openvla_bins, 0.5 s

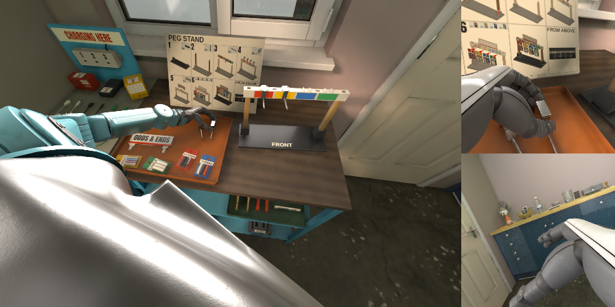R 500 477 281, 45 -49 75, 89 17 -42, 96, tips 15 -12 123, 21 106 124, 4 106 125. L -78 -128 783, 73 47 50, -14 82 -56, 37, tips 15 -20 125, 21 -73 126, 4 -73 125. Base. Head 38 55. Camera 602, 0 -57 -82

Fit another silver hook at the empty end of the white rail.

128 128 128 128 128 128 255 128 128 128 128 128 128 128 128 128 128 128 128 128 128 128 66 128 123 128 128 134 128 128 132 128 128 128 128 128 128
